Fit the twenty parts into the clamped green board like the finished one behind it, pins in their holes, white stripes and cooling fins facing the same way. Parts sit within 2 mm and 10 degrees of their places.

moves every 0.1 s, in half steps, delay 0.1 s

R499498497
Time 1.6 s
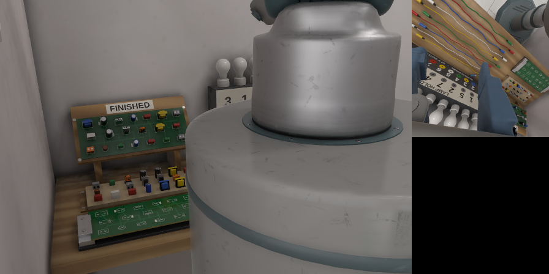C519 R559539463500600499422500438090e543403402

B495500500
B482501500
B466502500
B452504500
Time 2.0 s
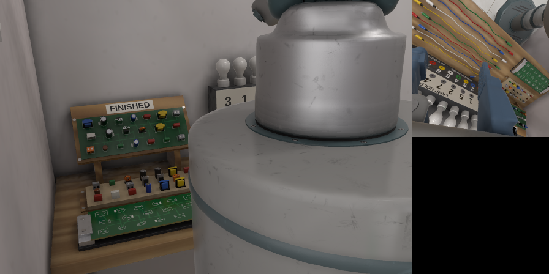C519 R560539460500600499422499438090e544403400

B446504500
B447504500
B457503500
B472502500
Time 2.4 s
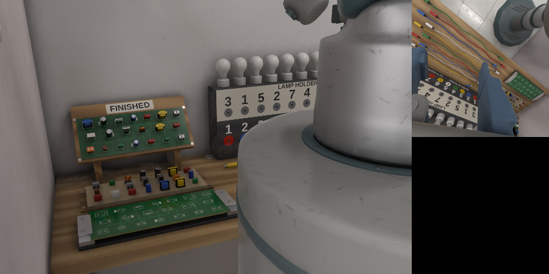C519 R573539442500600500422500438090e555403383

hold
hold
hold
hold
